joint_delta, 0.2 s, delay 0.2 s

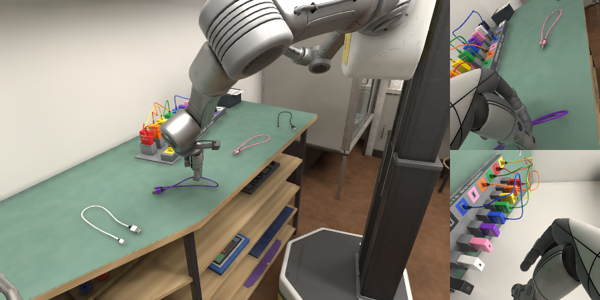R joints 20 42 -18 121 37 -60 -47, 674 -276 1077, 73 -22 -65, 29 96 0, 11, tips 15 31 134, 16 70 136, 7 47 80, -11 43 71. L joints 57 77 -95 112 104 -19 -45, 503 329 882, 0 0 -100, -33 94 0, 0, tips 19 -46 123, 20 -56 124, 7 -48 68, -11 -46 61. Torso joints 848. Base. Camera 151 986 1373, 32 -82 -48, -94 -34 -4

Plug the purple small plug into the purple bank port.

R500500500500500500500499t500500500i500500500m500500500r500500500 L524503496518482500553501t505466479i506529476m500500499r500499499 B500500500
